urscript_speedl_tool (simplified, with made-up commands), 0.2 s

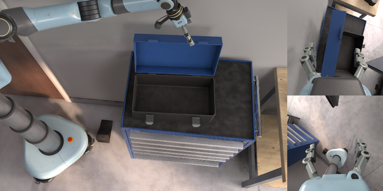R -635 1268 -31, 35 92 -19, -83 22 -51, 104. L 177 1045 736, 48 87 -10, 9 -16 -98, 104. Camera 2369, -2 92 39, 100 2 0

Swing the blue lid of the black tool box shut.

right: speedl(in_tool([0.000, 0.000, 0.000, 0.00, 0.00, 0.00]), a=5)
right: rq_move(0)
left: speedl(in_tool([0.004, -0.011, 0.004, -0.01, 0.01, -0.03]), a=5)
left: rq_move(0)
